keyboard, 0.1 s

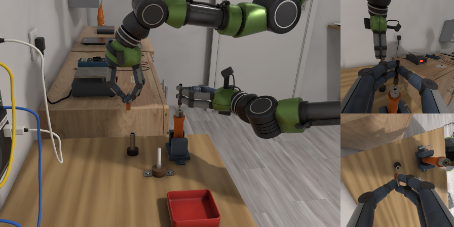R -101 315 822, 7 100 5, 100 -6 -5, 0, tips 0 -7 144, 12 8 146, -12 1 144. L 45 302 838, -93 0 38, 38 0 93, 2, tips 0 9 144, 12 -10 146, -12 -10 146. Camera 491, 1 40 92, 100 -4 0

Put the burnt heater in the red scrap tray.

L> d2 r5 s7 k1 e2 x2 thumb 0 2 1
